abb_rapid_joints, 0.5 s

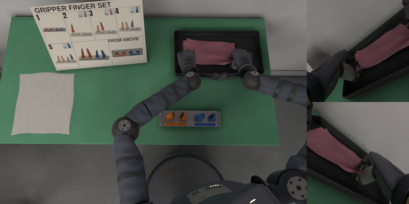R joints 83 66 -103 112 24 -60 88, 587 -345 24, 26 -8 -96, 92 -28 27, 5, tips 15 31 124, 16 57 125, 6 44 69, -10 41 61, -22 41 55. L joints 78 -2 -94 69 29 -58 74, 647 -154 23, 27 -8 -96, -92 28 -28, 1, tips 15 -36 124, 16 -59 125, 7 -44 70, -10 -41 62, -22 -41 54. Torso joints 596. Base. Camera 260 137 1040, 24 -8 -97, -30 -95 0
T_ROB_R: MoveAbsJ [83.1,66.1,-102.5,111.6,23.9,-59.8,88.4], vmax, fine, tool0;
T_ROB_R: g_MoveTo 4.6;
T_ROB_R: Set_thumb [14.9,30.9,123.9];
T_ROB_R: Set_index [16.0,56.6,125.4];
T_ROB_R: Set_middle [6.3,44.3,69.4];
T_ROB_R: Set_ring [-9.8,40.9,61.2];
T_ROB_R: Set_little [-21.8,41.2,54.5];
T_ROB_L: MoveAbsJ [78.1,-2.2,-94.4,69.2,28.9,-57.9,74.3], vmax, fine, tool0;
T_ROB_L: g_MoveTo 0.7;
T_ROB_L: Set_thumb [15.0,-35.7,124.1];
T_ROB_L: Set_index [15.8,-59.0,125.1];
T_ROB_L: Set_middle [6.6,-43.8,69.8];
T_ROB_L: Set_ring [-9.8,-40.9,61.8];
T_ROB_L: Set_little [-21.8,-40.5,54.1];
Set_torso [595.8];
Set_base [0.0,0.0,0.0];

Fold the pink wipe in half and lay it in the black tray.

T_ROB_R: MoveAbsJ [87.2,67.8,-103.6,115.5,26.6,-62.3,87.2], vmax, fine, tool0;
T_ROB_R: g_MoveTo 13.3;
T_ROB_R: Set_thumb [15.0,26.9,124.1];
T_ROB_R: Set_index [15.2,66.4,125.6];
T_ROB_R: Set_middle [6.4,43.2,74.3];
T_ROB_R: Set_ring [-9.8,39.9,66.2];
T_ROB_R: Set_little [-20.8,39.5,58.9];
T_ROB_L: MoveAbsJ [80.1,-0.4,-92.8,74.3,30.9,-61.9,73.7], vmax, fine, tool0;
T_ROB_L: g_MoveTo 13.6;
T_ROB_L: Set_thumb [15.1,-26.7,124.4];
T_ROB_L: Set_index [15.3,-65.9,125.2];
T_ROB_L: Set_middle [6.6,-43.6,73.6];
T_ROB_L: Set_ring [-9.8,-40.9,65.3];
T_ROB_L: Set_little [-21.9,-39.9,58.8];
Set_torso [594.8];
